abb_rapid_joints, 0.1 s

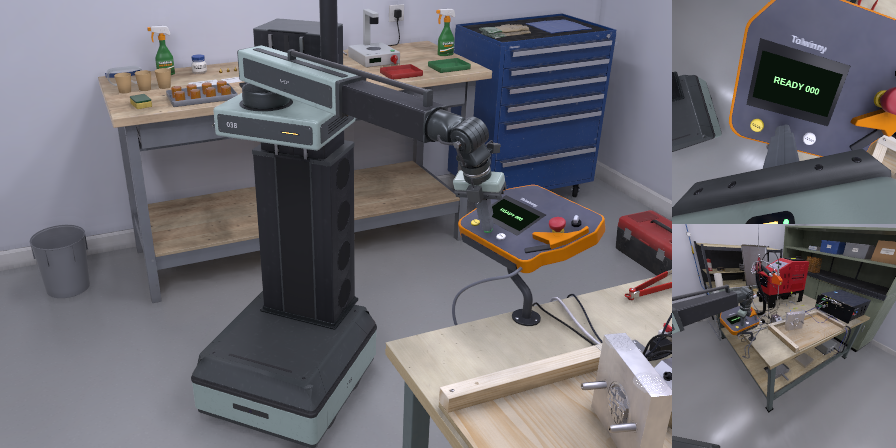R joints -65 273 17 -87 69, 327 759 228, -25 17 -95, 10 98 15, 0. Torso joints 752. Camera 1938 1100 1054, -81 -37 -45, -41 91 -2
MoveAbsJ [-64.5,272.7,17.3,-87.3,68.7], vmax, fine, tool0;
g_MoveTo 0.0;
Set_torso [751.8];

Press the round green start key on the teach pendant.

MoveAbsJ [-64.5,273.2,17.4,-87.4,68.7], vmax, fine, tool0;
Set_torso [748.0];
